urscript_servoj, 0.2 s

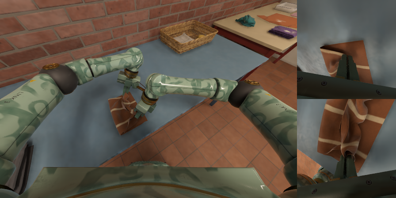R joints 76 20 -87 105 103 -79 42, 374 54 40, -19 42 -89, 86 -37 -36, 3. L joints 86 12 -91 65 134 -139 -72, 510 136 39, -31 35 -88, -6 -93 -35, 3. Torso joints 276. Base. Head 0 56. Camera 163 0 498, 56 0 -83, 0 -100 0
servoj([1.3281, 0.3415, -1.5207, 1.8393, 1.8043, -1.3830, 0.7286]) # right
rq_move(248) # right
servoj([1.4943, 0.2042, -1.5854, 1.1316, 2.3466, -2.4235, -1.2637]) # left
rq_move(248) # left
set_torso([0.276])
set_base([0.000, 0.000, 0.0000])
set_head([0.0014, 0.9775])

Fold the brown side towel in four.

servoj([1.3199, 0.3710, -1.5156, 1.8326, 1.8139, -1.3825, 0.6878]) # right
rq_move(255) # right
servoj([1.4805, 0.1515, -1.5696, 1.0523, 2.3134, -2.4194, -1.2969]) # left
rq_move(253) # left
